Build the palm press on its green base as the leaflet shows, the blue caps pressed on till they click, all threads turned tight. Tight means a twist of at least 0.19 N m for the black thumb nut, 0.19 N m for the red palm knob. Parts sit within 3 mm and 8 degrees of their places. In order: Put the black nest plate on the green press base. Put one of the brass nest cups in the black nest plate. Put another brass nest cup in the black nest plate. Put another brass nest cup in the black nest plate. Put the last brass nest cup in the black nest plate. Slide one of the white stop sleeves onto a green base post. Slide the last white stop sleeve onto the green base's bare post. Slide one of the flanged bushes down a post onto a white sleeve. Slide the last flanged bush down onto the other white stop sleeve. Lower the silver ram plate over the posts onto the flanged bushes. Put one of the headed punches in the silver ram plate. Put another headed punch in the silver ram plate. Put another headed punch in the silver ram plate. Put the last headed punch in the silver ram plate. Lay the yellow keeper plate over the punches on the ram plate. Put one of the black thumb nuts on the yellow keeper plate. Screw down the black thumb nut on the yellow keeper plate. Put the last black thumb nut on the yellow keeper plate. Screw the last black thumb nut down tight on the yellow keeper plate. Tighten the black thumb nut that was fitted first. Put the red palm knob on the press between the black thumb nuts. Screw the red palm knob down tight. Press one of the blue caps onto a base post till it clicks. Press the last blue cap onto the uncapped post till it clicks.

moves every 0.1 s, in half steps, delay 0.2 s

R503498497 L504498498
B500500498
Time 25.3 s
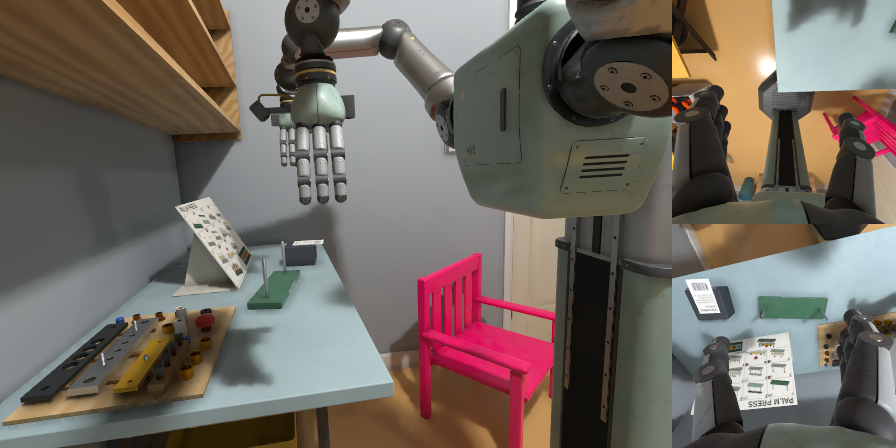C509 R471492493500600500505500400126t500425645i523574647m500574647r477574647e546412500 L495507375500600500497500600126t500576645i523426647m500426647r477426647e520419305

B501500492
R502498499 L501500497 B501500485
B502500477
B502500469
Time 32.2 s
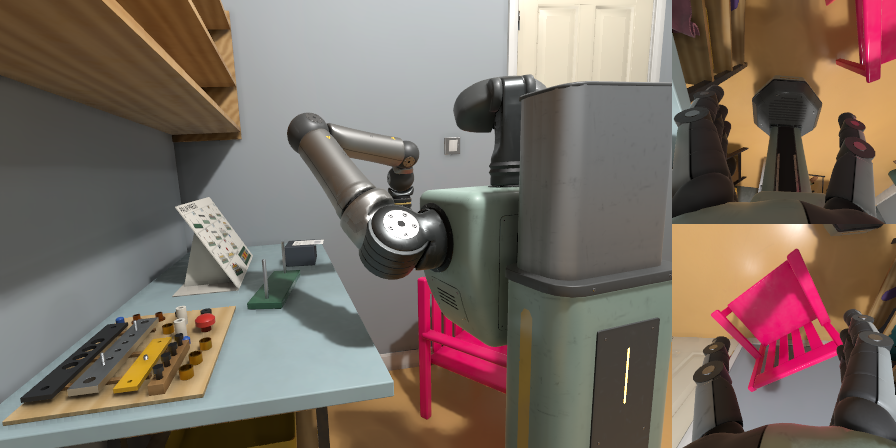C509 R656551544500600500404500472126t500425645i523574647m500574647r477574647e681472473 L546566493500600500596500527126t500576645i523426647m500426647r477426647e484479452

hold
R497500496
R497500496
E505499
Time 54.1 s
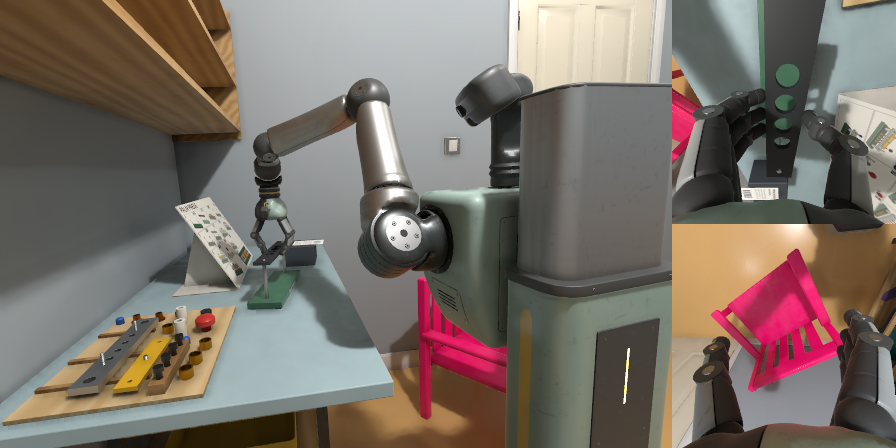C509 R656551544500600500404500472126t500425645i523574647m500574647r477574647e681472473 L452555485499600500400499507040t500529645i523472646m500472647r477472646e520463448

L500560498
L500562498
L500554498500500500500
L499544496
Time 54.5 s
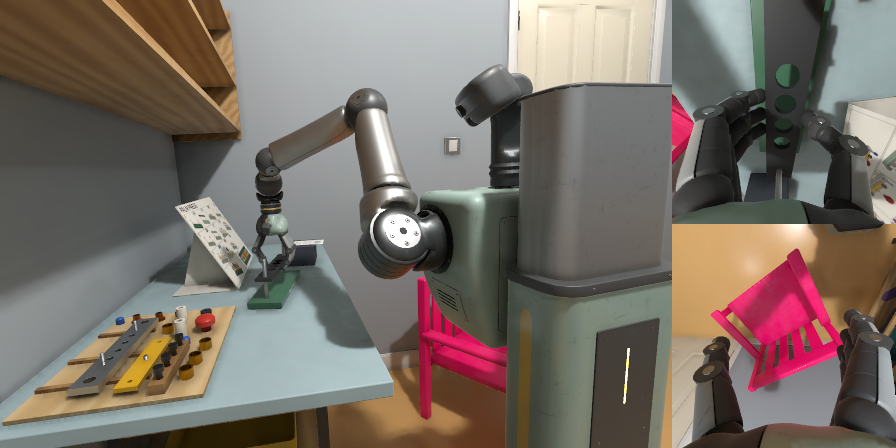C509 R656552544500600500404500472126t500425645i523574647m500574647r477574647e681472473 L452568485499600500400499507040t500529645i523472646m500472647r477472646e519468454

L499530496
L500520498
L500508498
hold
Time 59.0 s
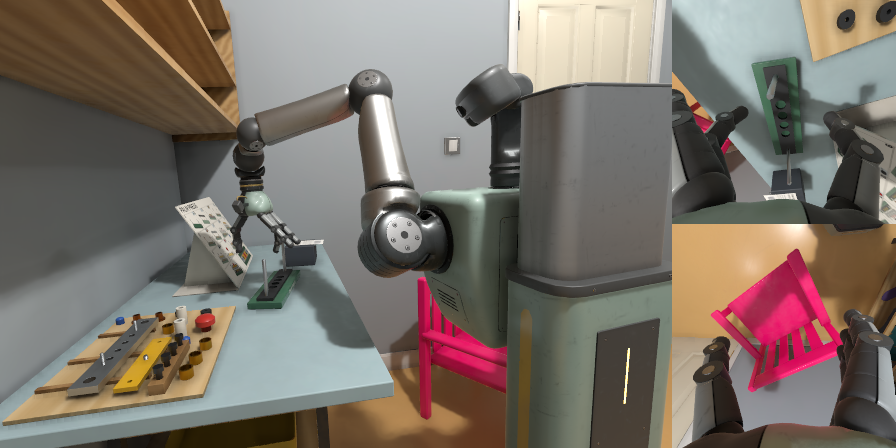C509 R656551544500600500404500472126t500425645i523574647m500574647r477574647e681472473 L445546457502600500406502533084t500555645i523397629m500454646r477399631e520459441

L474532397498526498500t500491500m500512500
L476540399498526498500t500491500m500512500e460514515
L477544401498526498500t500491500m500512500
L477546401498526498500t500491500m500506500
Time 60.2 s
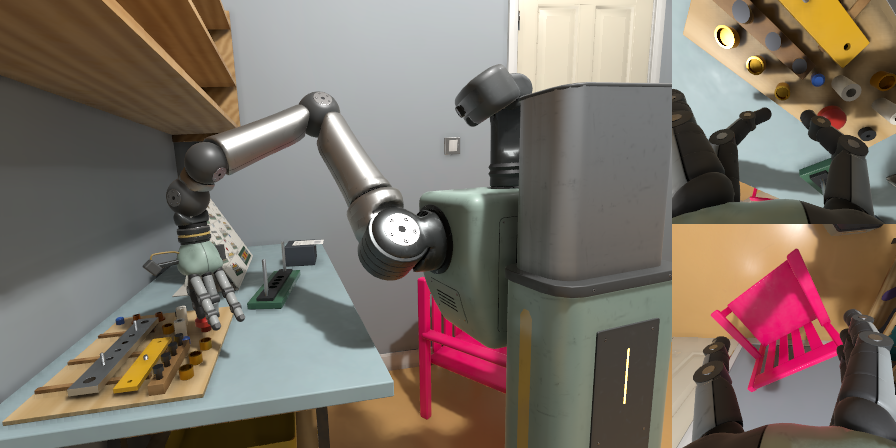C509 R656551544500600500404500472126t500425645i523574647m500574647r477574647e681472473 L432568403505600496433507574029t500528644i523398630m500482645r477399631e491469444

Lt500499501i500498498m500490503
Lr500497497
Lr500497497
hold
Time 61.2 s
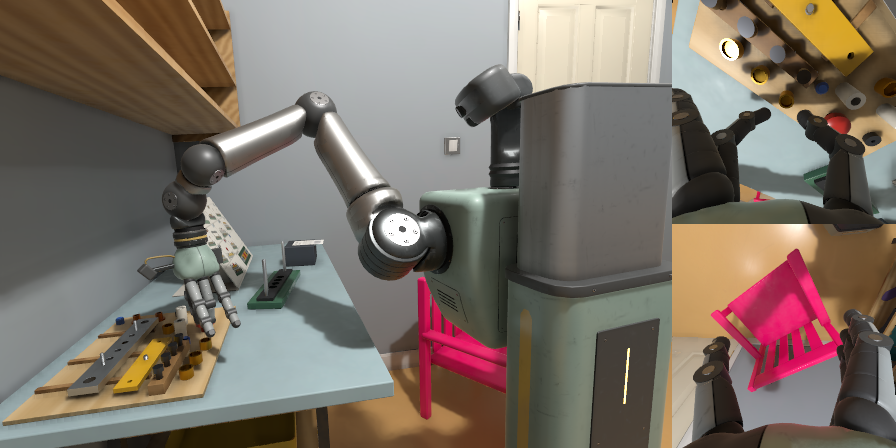C509 R656551544500600500404500472126t500425645i523574647m500574647r477574647e681472473 L431568402505600495434507575030t500525644i523399631m500477647r477400631e490469443

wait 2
L500512498
L500528498500500502500
L500536500
L502536500
L502528498
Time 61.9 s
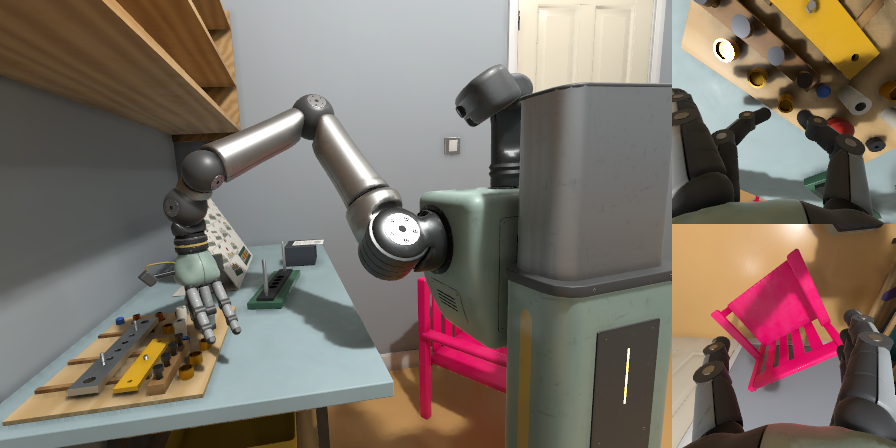C509 R656551544500600500404500472126t500425645i523574647m500574647r477574647e681472473 L431574402504600496434506575030t500525644i523400631m500477647r477400631e488471444

L500518498
hold
L502502498
hold
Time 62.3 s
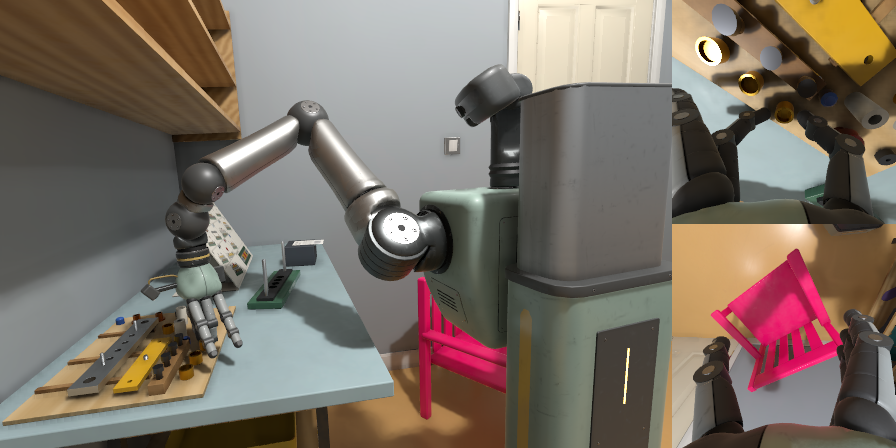C509 R656551544500600500404500472126t500425645i523574647m500574647r477574647e681472473 L431578402504600496434506575030t500525644i523400631m500477647r477400631e485473445

hold
Lt500499500i500498498m500502500r500498498
Lt500496500m500505500
L500498500
Lt500496500m500505500
L500500500500502500500t500496500m500505500
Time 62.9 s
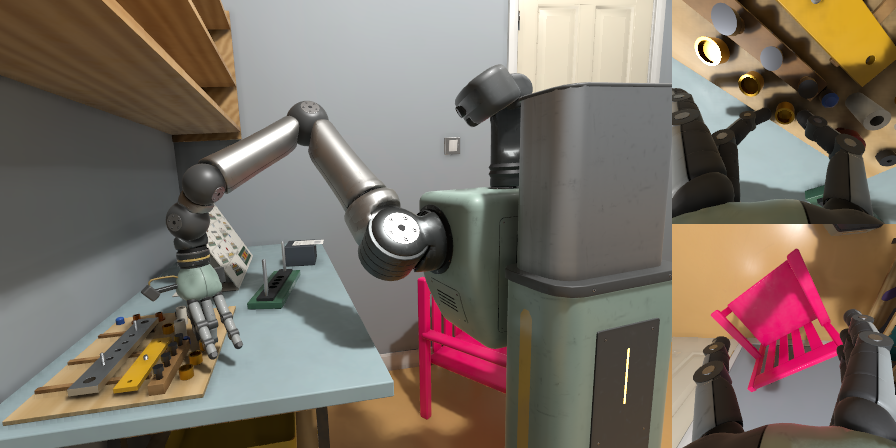C509 R656551544500600500404500472126t500425645i523574647m500574647r477574647e681472473 L431578402504600496434506575026t500523644i523400632m500479647r477400632e485473445

L502500498t500496500
Lt500501500m500501499
Lt500498499i500499499m500506498r500498499
Lt500497499i500501501m500507497r500501501
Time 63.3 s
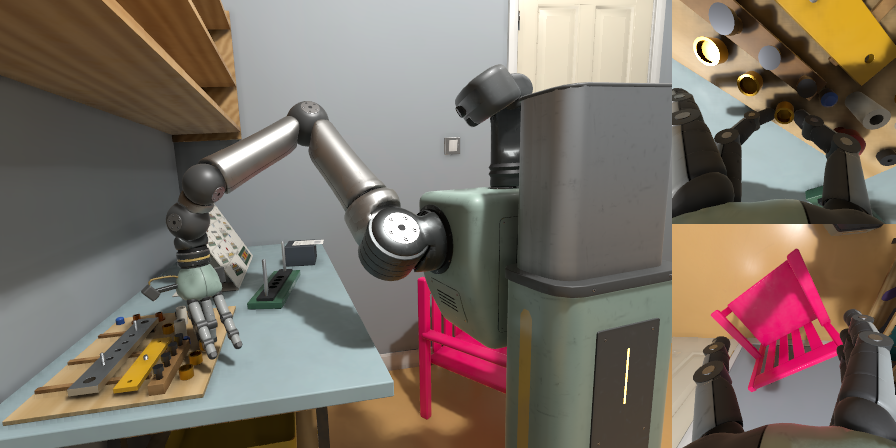C509 R656551544500600500404500472126t500425645i523574647m500574647r477574647e681472473 L431578402504600495434506575020t500520645i523400632m500482647r477400632e485473446

Lt500496499i500503503r500503503
Li500503503m500506498r500505504
Li500503503
Lt500496499i500503502r500504503
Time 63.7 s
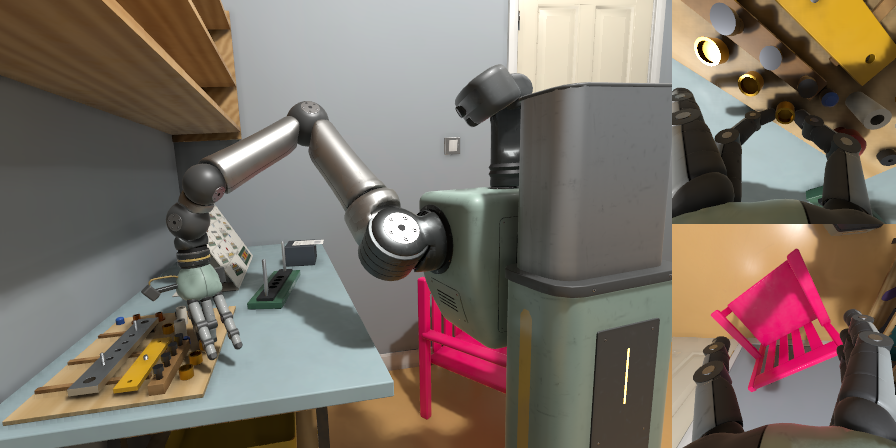C509 R656551544500600500404500472126t500425645i523574647m500574647r477574647e681472473 L431578402504600495434506575019t500520645i523403634m500484646r477403634e485473446

L500496500r500504503
L501486504500498500500i500502501m500505499r500504503
L503474512500496500500i500504502
L507460525500494500500i500504503
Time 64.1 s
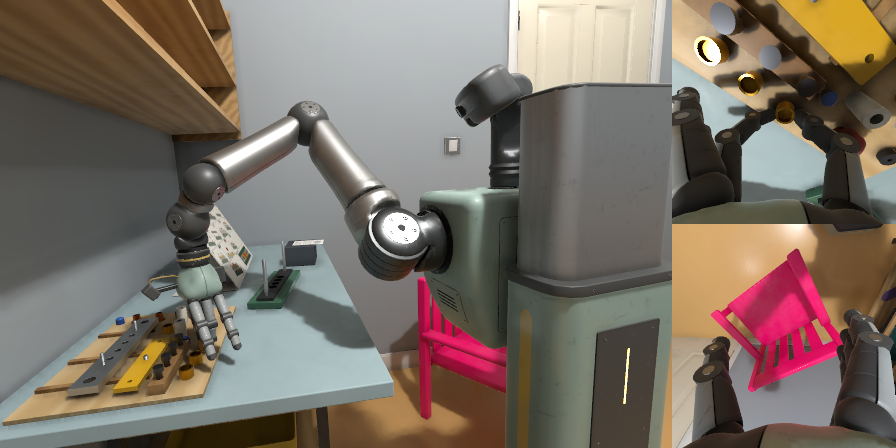C509 R656551544500600500404500472126t500425645i523574647m500574647r477574647e681472473 L431577403504600495434506575019t500520645i523407637m500484646r477407637e486473446

L511448541500490500500i500505503m500506498
L514440556500488500500
L517436570502484500500e566468494
L519440578502482500500e563470489
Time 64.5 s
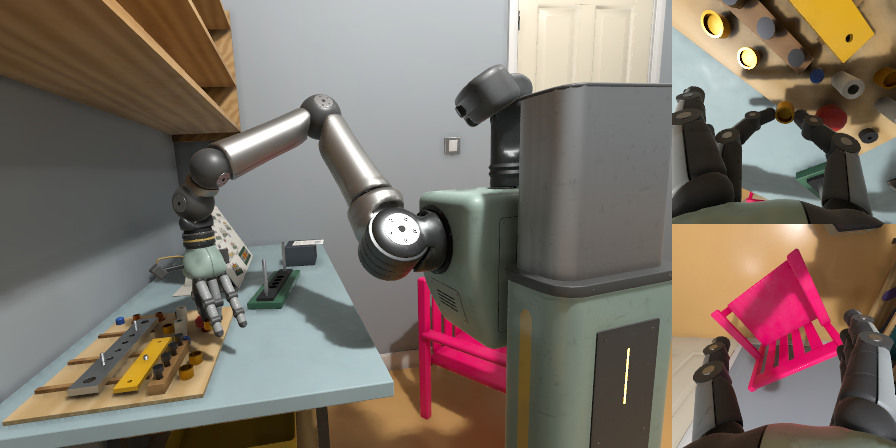C509 R656551544500600500404500472126t500425645i523574647m500574647r477574647e681472473 L433566411504600495429506570019t500520645i523412640m500483647r477409638e496468447

L518444584500480500500e559474489
L519450590500478500500
L520456592502478500500
L520462596502478498500
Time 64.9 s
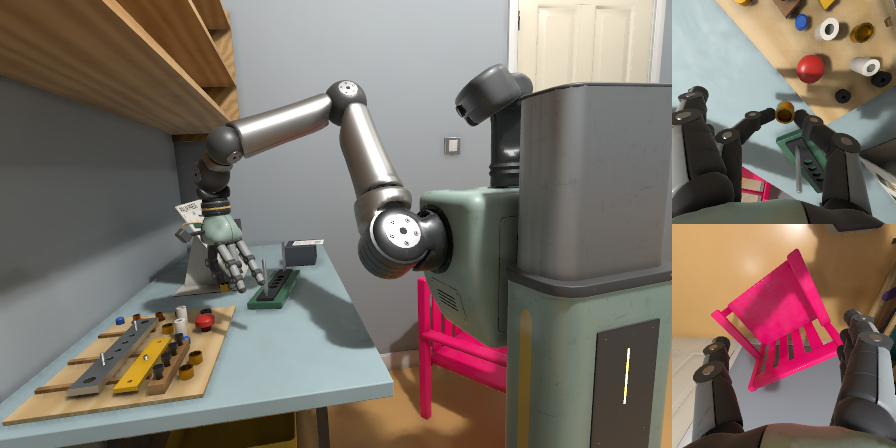C509 R656551544500600500404500472126t500425645i523574647m500574647r477574647e681472473 L438554430504600496419506558019t500520645i523413640m500483647r477409638e510462445

L521470598502478498500
L521478600502476500500
L521486600502476500500
L522494602502476500500e496496491
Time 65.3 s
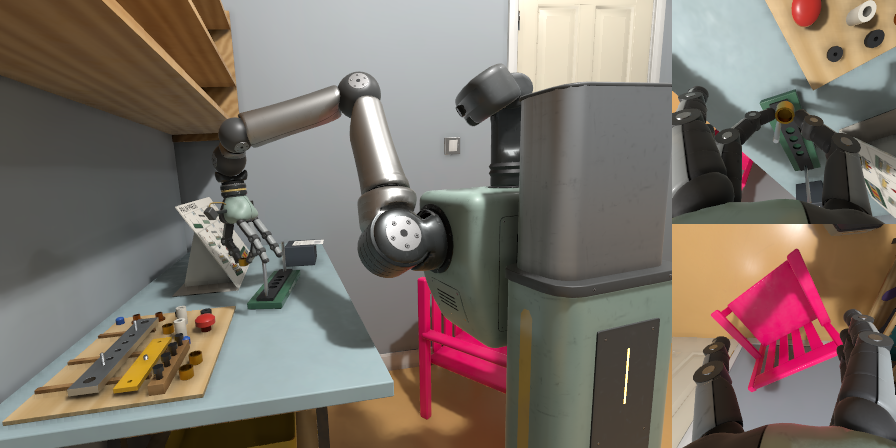C509 R656551544500600500404500472126t500425645i523574647m500574647r477574647e681472473 L442548451505600497410506544019t500520645i523413640m500483647r477409638e515460442

L522504602502476500500e489500496
L521516600502476500500e484510512
L520528596502478500500e485524534
L519542588502480500500e484530542
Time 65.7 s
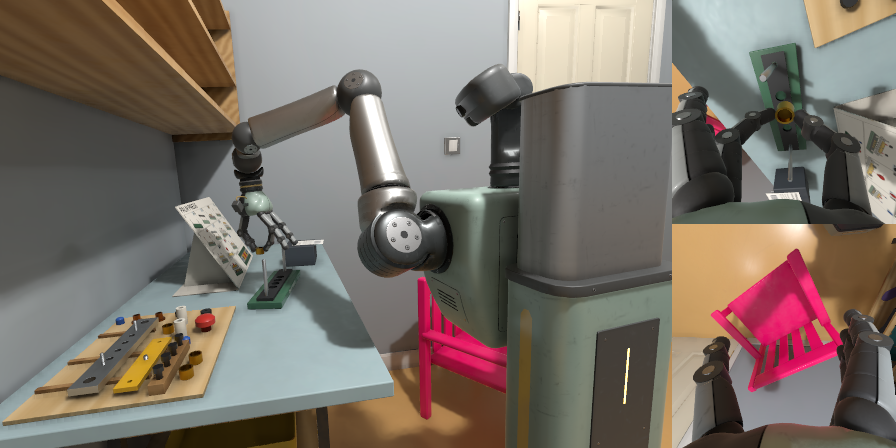C509 R656551544500600500404500472126t500425645i523574647m500574647r477574647e681472473 L447548474506600498404506527019t500520645i523413640m500483647r477409638e514460442

L517552580502480500500
L514554566502484500500
L511552551500488500500e494536546
L508548537500490500500e497536544
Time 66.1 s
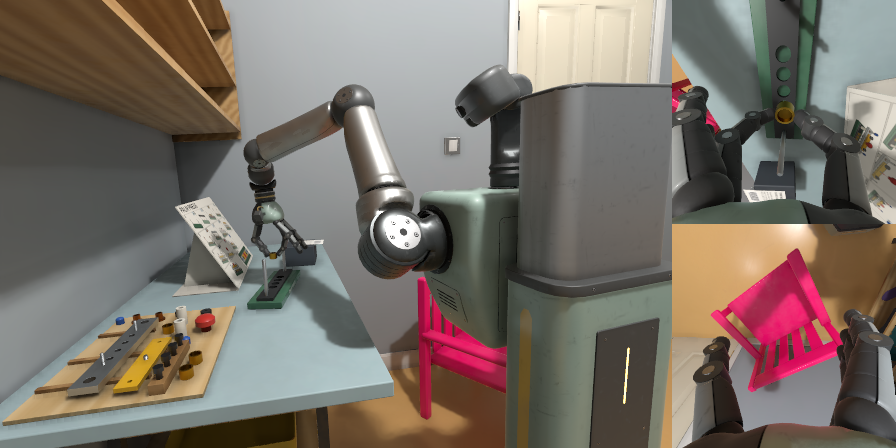C509 R656552544500600500404500472126t500425645i523574647m500574647r477574647e681472473 L451559492507600499401507513019t500520645i523413640m500483647r477409638e511466450

L506540527502494500500
L505530515502496500500
L504520509
L501510504500498502500
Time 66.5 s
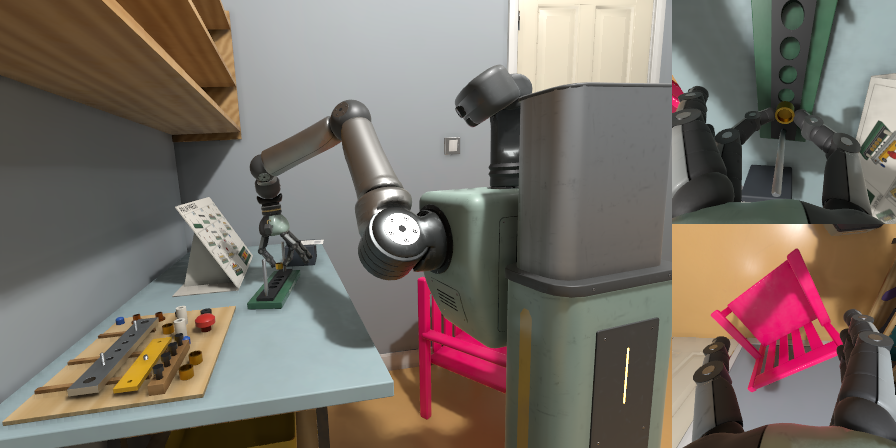C509 R656552544500600500404500472126t500425645i523574647m500574647r477574647e681472473 L453568499507600499401507508019t500520645i523413640m500483647r477409638e510472457

hold
hold
hold
hold
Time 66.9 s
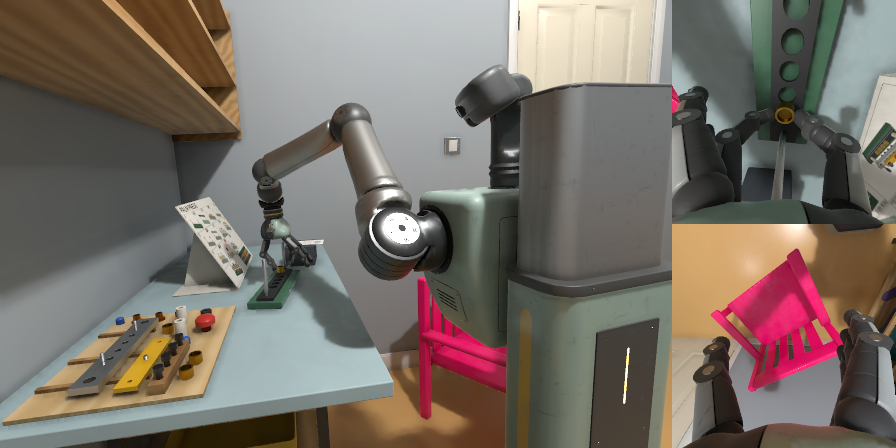C509 R656552544500600500404500472126t500425645i523574647m500574647r477574647e681472473 L453570500506600499400506507019t500520645i523413640m500483647r477409638e511473458

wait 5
L501500496
L500502492
L499504488500500498500
L499504488
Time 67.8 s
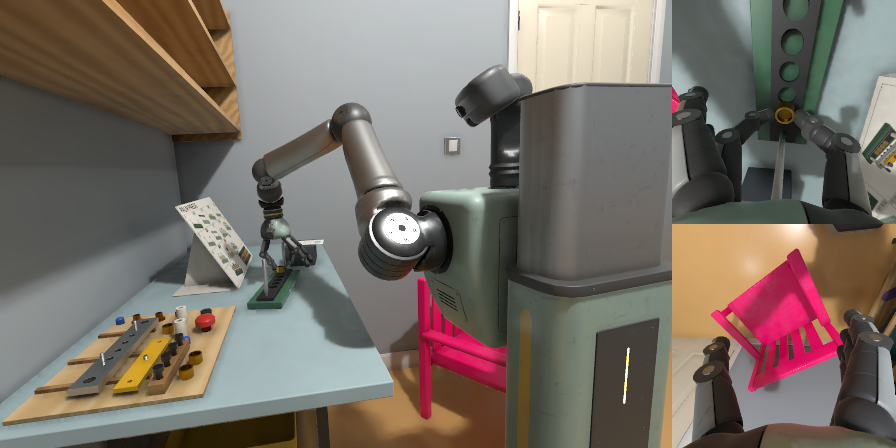C509 R656552544500600500404500472126t500425645i523574647m500574647r477574647e681472473 L453570500506600499400506507019t500520645i523413640m500483647r477409638e511473458

L497504488
L498504490
L500506492
L501506494
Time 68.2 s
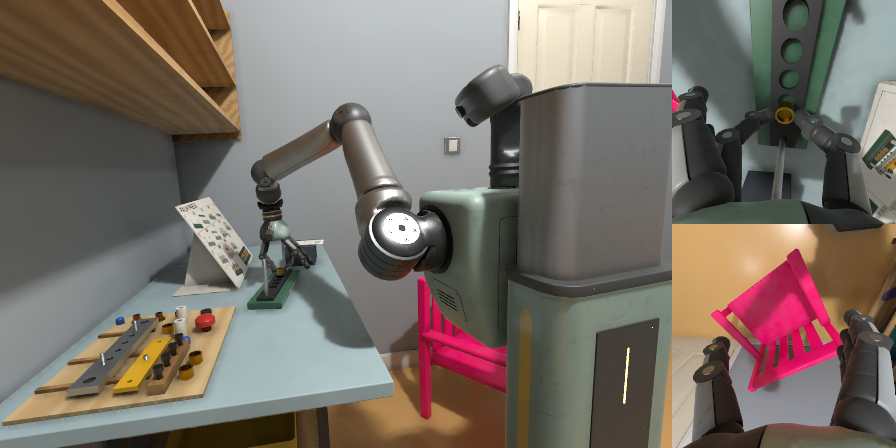C509 R656551544500600500404500472126t500425645i523574647m500574647r477574647e681472473 L453571497507600499400507507019t500520645i523413640m500483647r477409638e511473458

L499506496
L500504498
L500504498
L500504498
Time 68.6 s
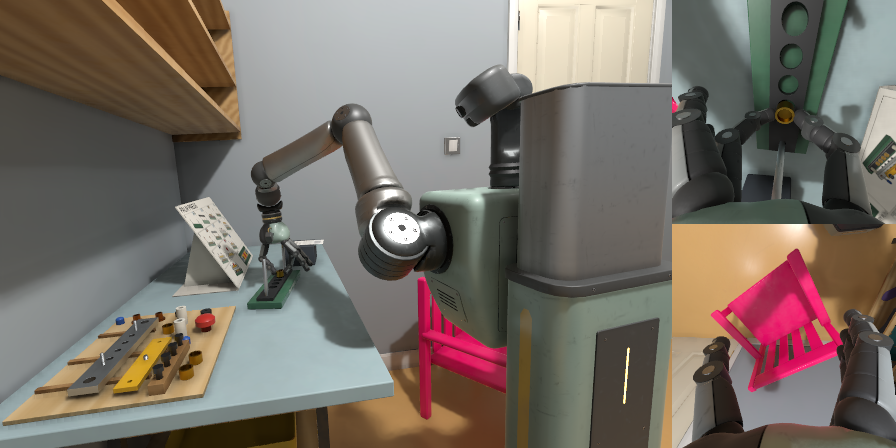C509 R656552544500600500404500472126t500425645i523574647m500574647r477574647e681472473 L453573497507600499400507507019t500520645i523413640m500483647r477409638e511474459

L500504498
L500502498
hold
hold
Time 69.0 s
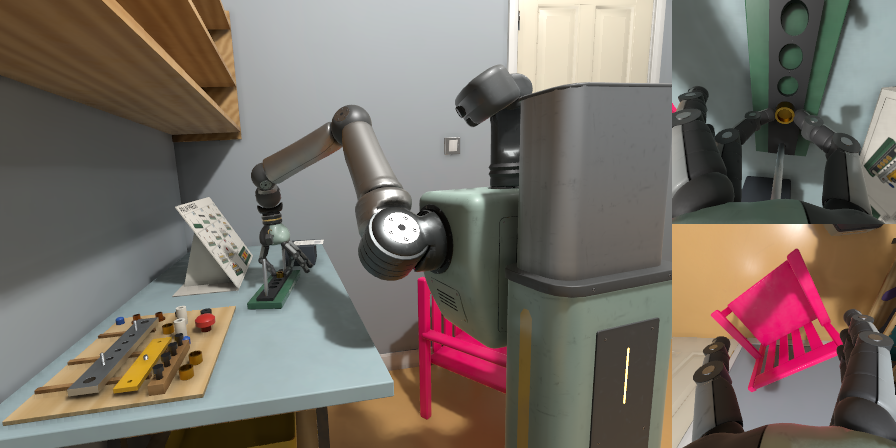C509 R656551544500600500404500472126t500425645i523574647m500574647r477574647e681472473 L453574497507600499400507507019t500520645i523413640m500483647r477409638e511474459

L500502498500502500500t500497499m500504499
Lt500499500m500501500
L502502498500502498500t500501500m500499500
hold
Lt500502500m500500499
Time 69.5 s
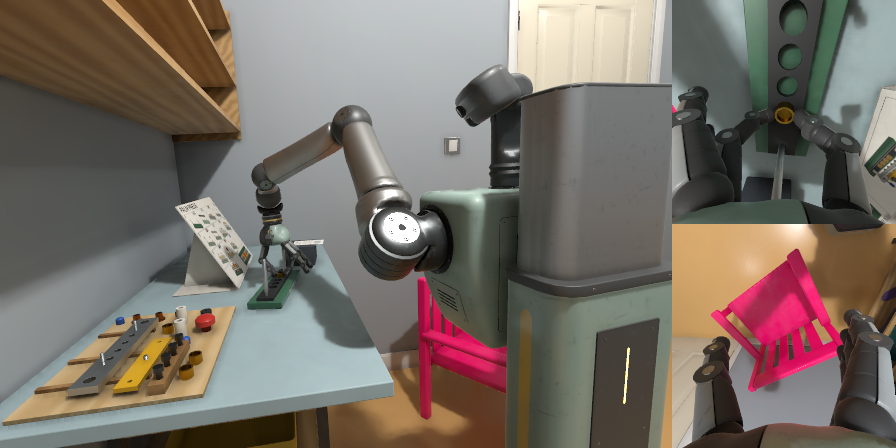C509 R656552544500600500404500472126t500425645i523574647m500574647r477574647e681472473 L453574497506600499400506507020t500520644i523413640m500482647r477409638e511474459

Lt500502500m500499499
L500502498500500500500t500505501m500497500
Lt500506500
L499498496t500506501
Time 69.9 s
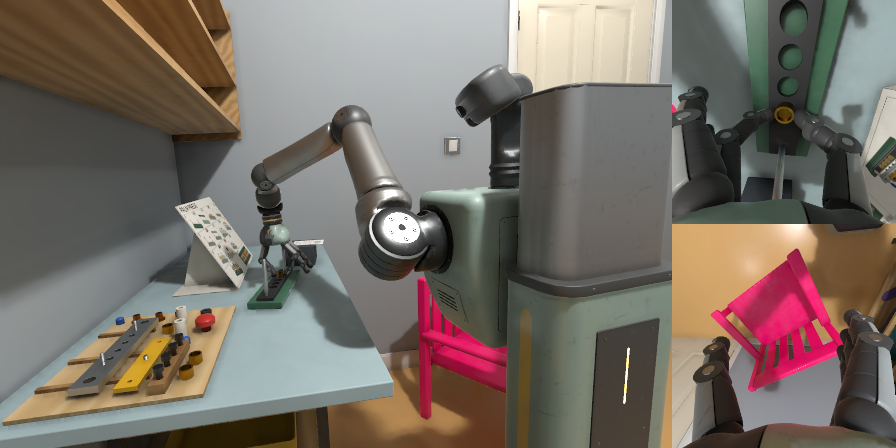C509 R656552544500600500404500472126t500425645i523574647m500574647r477574647e681472473 L453574497507600499401507508022t500521644i523413640m500481646r477409638e511474459

L497486488500502500500t500506501
L495468478500504500500t500502501i500494496m500498500r500496497
L492450465500508500500t500499500i500490493r500493494
L491440449500512500500i500489492r500492493
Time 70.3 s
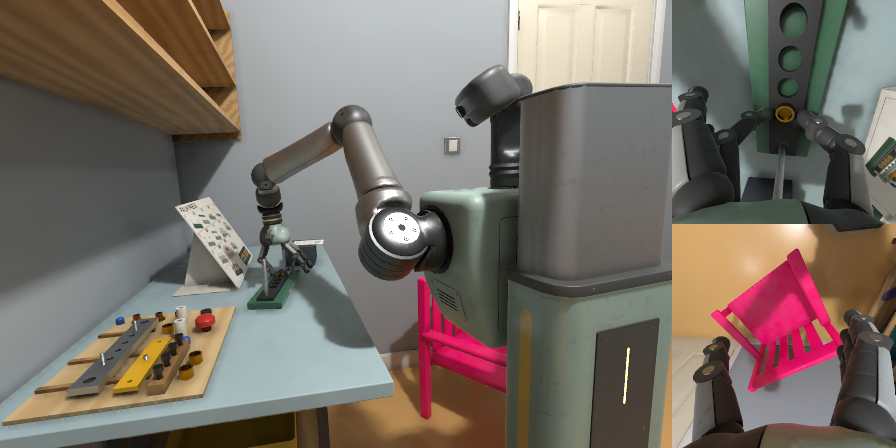C509 R656552544500600500404500472126t500425645i523574647m500574647r477574647e681472473 L453572495507600498401507509029t500526645i523413640m500479647r477409638e512473458

L488432433500516500500i500491493r500492494
L486432425500520498500t500499500i500493495
L482436416500524498500r500496497
L480446408500526500500i500497498
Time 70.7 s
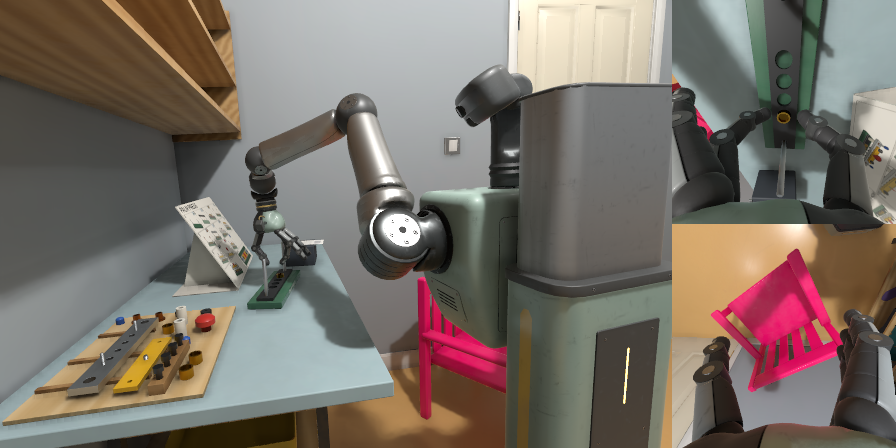C509 R656551544500600500404500472126t500425645i523574647m500574647r477574647e681472473 L450558483506600498402506519030t500525645i523402632m500477647r477400631e515466451

L481456400500528500500
L482468397500528500500
L479484394500528500500e501494494
L479498394498528500500e494500501
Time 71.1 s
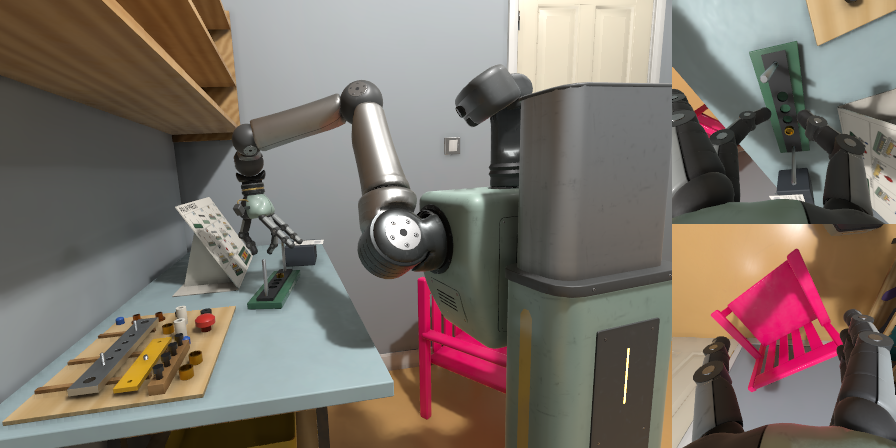C509 R656551544500600500404500472126t500425645i523574647m500574647r477574647e681472473 L446547463506600498408506539030t500525645i523397629m500477647r477397629e517463446

L479512392498530500500
L479522394498530500500
L480532396500528500500
L480538398500528500500
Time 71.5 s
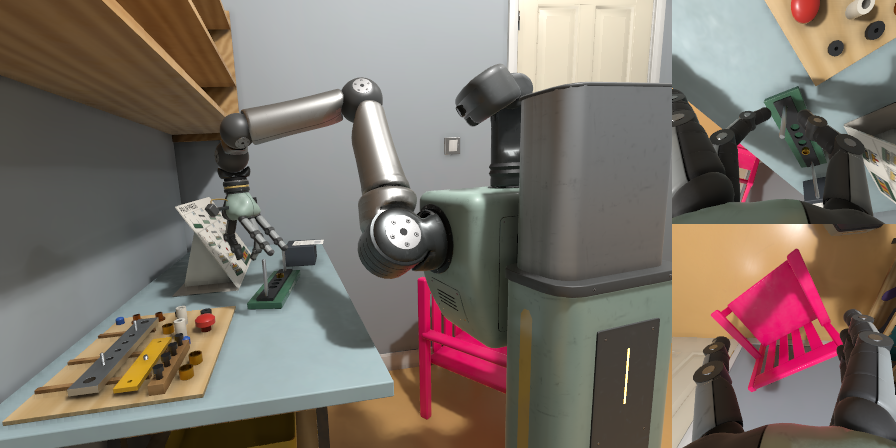C509 R656551544500600500404500472126t500425645i523574647m500574647r477574647e681472473 L442548440505600497419506558030t500525645i523397629m500477647r477397629e514464447

L481542400498528500500
L481544404498528500500
L482548406498526500500e437522501
L482548408498524500500
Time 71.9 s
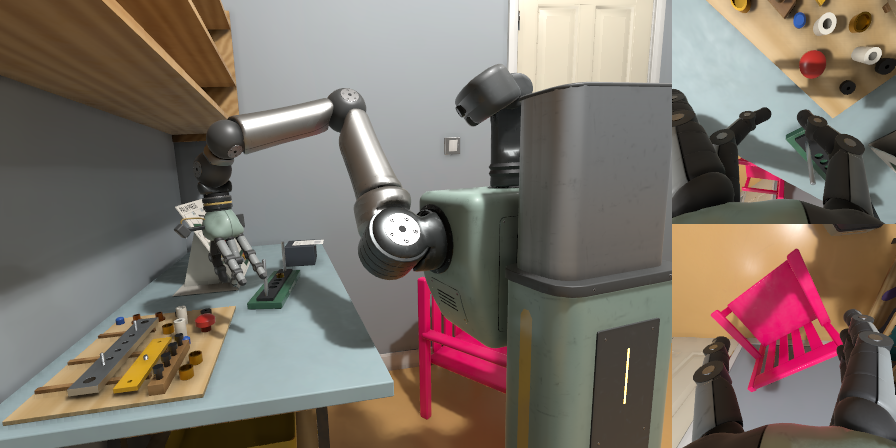C509 R656551544500600500404500472126t500425645i523574647m500574647r477574647e681472473 L437557419505600496433506574030t500525645i523397629m500477647r477397629e502469450

L484542415500524502500
L486538427500520502500
L489530441498516500500
L492522453498514500500
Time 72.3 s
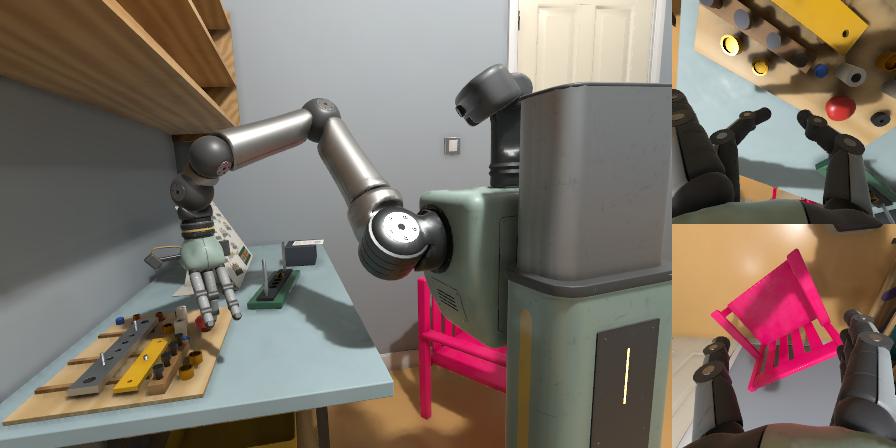C509 R656551544500600500404500472126t500425645i523574647m500574647r477574647e681472473 L433567400503600496447505585030t500525645i523397629m500477647r477397629e487473447

L495516466500510500500
L497512474500506500500
hold
L501500496
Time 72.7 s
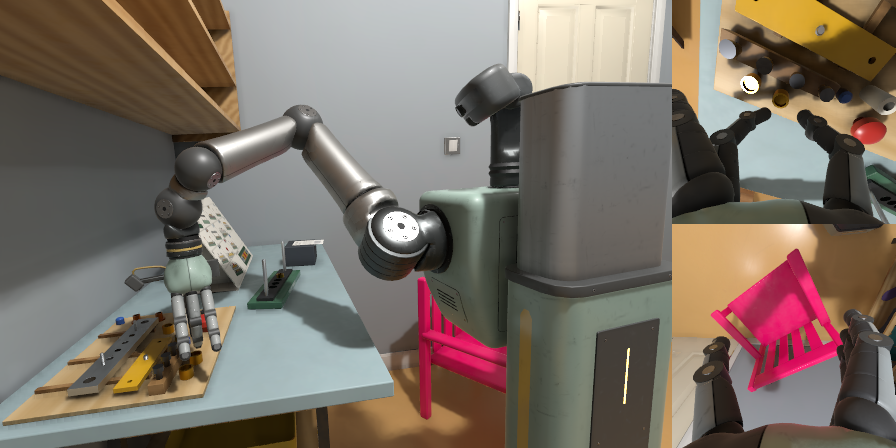C509 R656551544500600500404500472126t500425645i523574647m500574647r477574647e681472473 L431572390503600495455506589030t500525645i523397629m500477647r477397629e480475444

hold
hold
hold
hold
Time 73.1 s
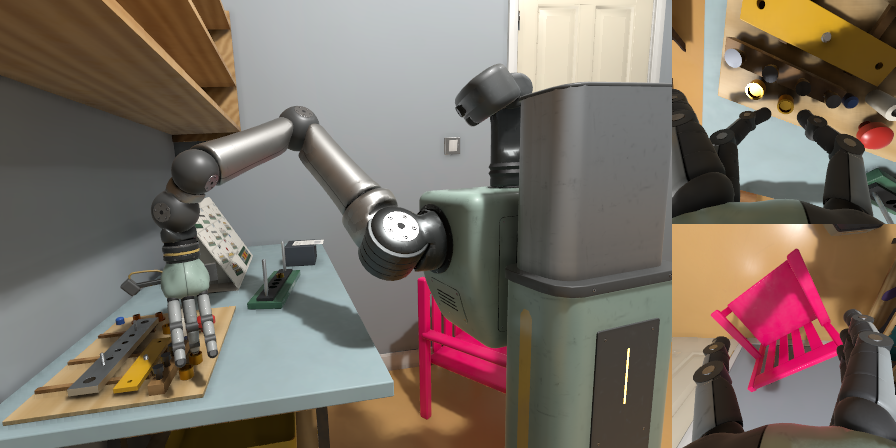C509 R656551544500600500404500472126t500425645i523574647m500574647r477574647e681472473 L432572389503600495456506589030t500525645i523397629m500477647r477397629e480476444

hold
L500508498
L500518498
L500522498
L502520500
L502516500
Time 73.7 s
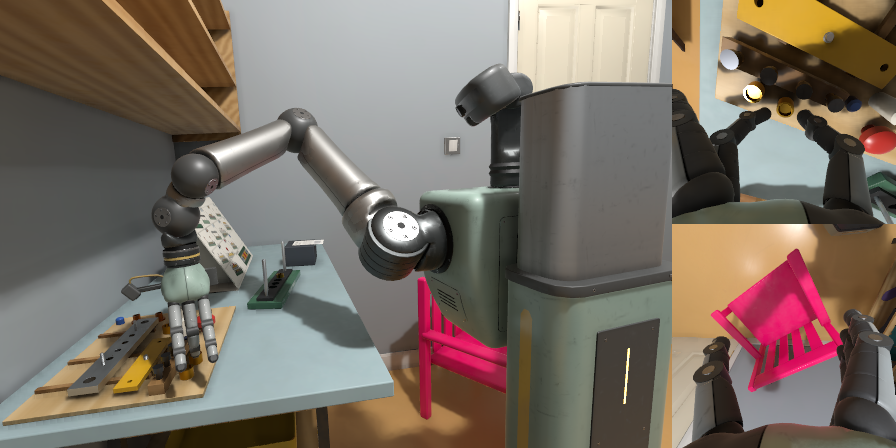C509 R656551544500600500404500472126t500425645i523574647m500574647r477574647e681472473 L431575389503600495456506589030t500525645i523397629m500477647r477397629e478477445

L500510498500500502500
hold
hold
hold
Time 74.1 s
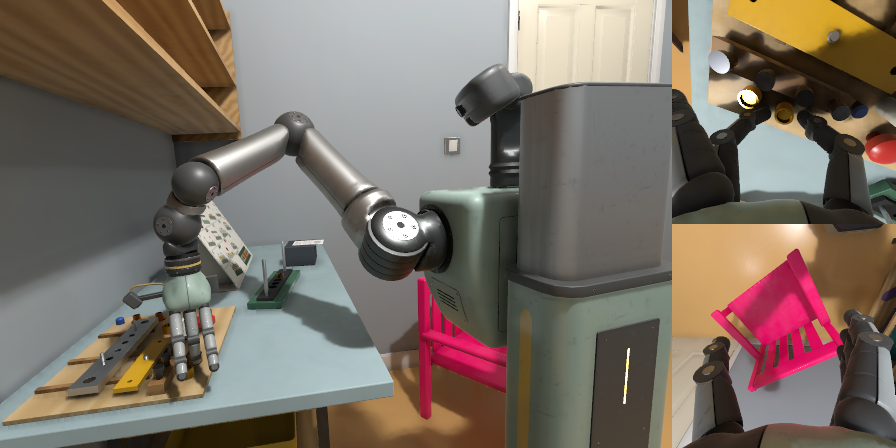C509 R656551544500600500404500472126t500425645i523574647m500574647r477574647e681472473 L431578389503600495456506589030t500525645i523397629m500477647r477397629e477478445

Lt500497500m500504500
Lt500495500m500505500
Lm500505500
Lt500496500m500505500
Lt500496500m500504500
Lt500498500m500504499
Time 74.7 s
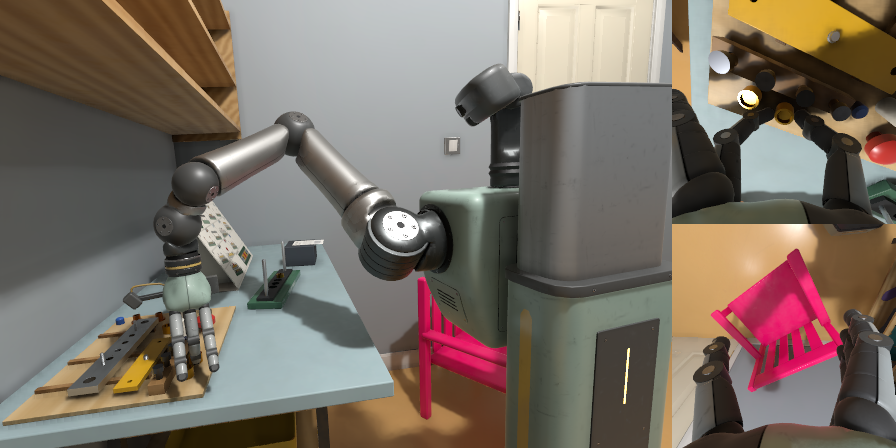C509 R656551544500600500404500472126t500425645i523574647m500574647r477574647e681472473 L431578389503600495455506589020t500520645i523397629m500482647r477397629e477478445

Lt500497499i500503503m500507497r500503503
Li500505505r500506505
Lt500495498i500507506m500508497r500507506
Lm500506498
Li500504503r500505504
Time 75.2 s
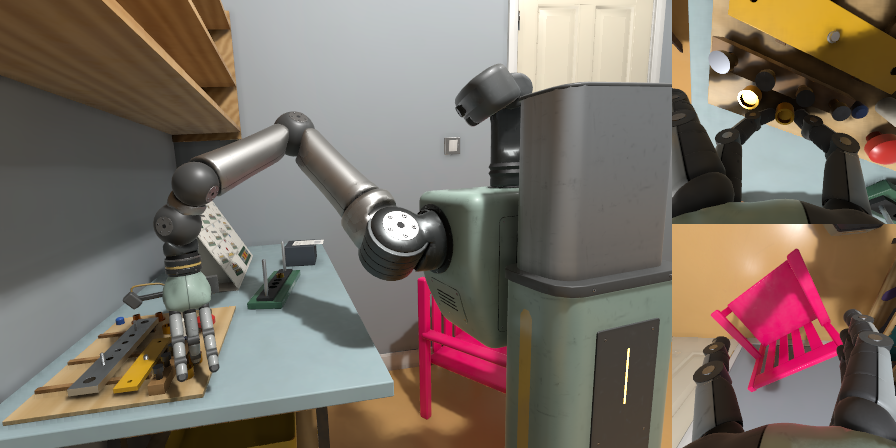C509 R656551544500600500404500472126t500425645i523574647m500574647r477574647e681472473 L431578389503600495456506589019t500520645i523401632m500484646r477401632e477478445

Lr500503502
hold
L502492502
L504480507500498500500r500503502
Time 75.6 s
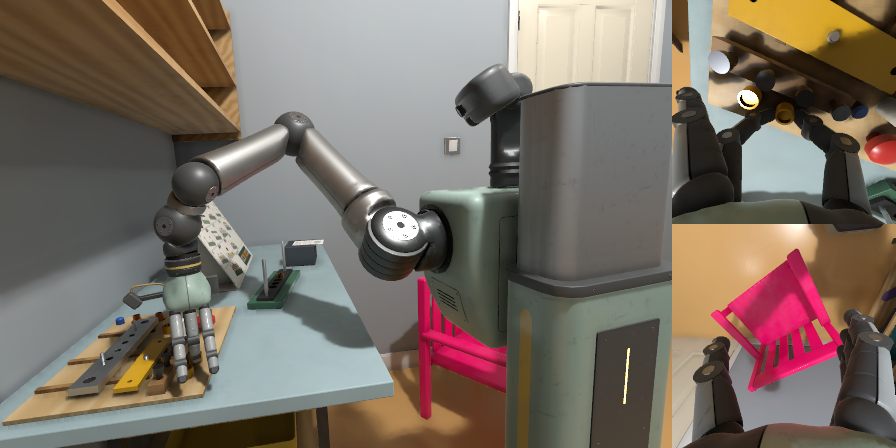C509 R656551544500600500404500472126t500425645i523574647m500574647r477574647e681472473 L431578389503600495456506589018t500520645i523408638m500484646r477406637e477478445

L506464519500494500500r500504503
L508452535500490500500
L512444555500484500500e564470513
L515440570500480500500
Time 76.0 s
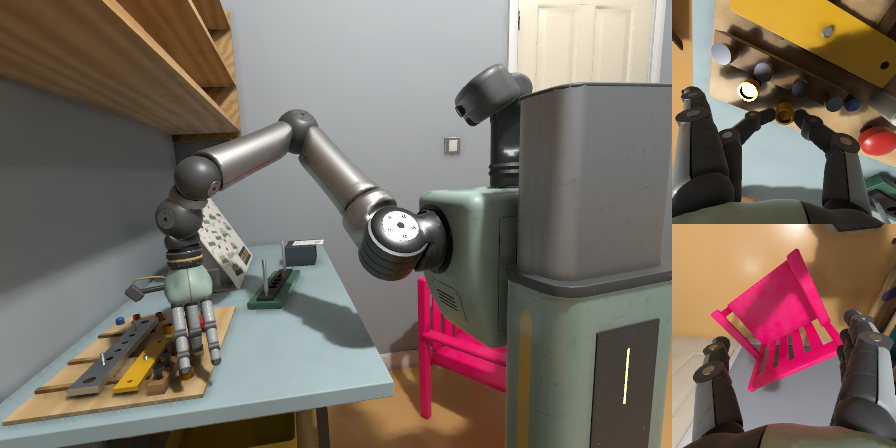C509 R656551544500600500404500472126t500425645i523574647m500574647r477574647e681472473 L432573393503600495453506588018t500520645i523409639m500484646r477409638e483475447

L518438582502476500500r500499499
L518442586502474500500
L520448592502472498500
L520454596502472498500r500501501
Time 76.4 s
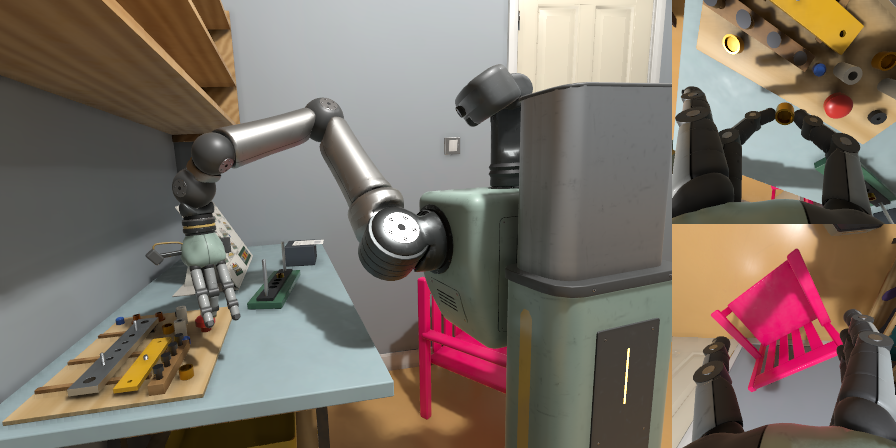C509 R656551544500600500404500472126t500425645i523574647m500574647r477574647e681472473 L435560409503600495439506579018t500520645i523409639m500484646r477410639e500469450

L519458598500470500500e559476487
L519464598500470500500
L519470600502470500500r500499499
L520478602502470500500
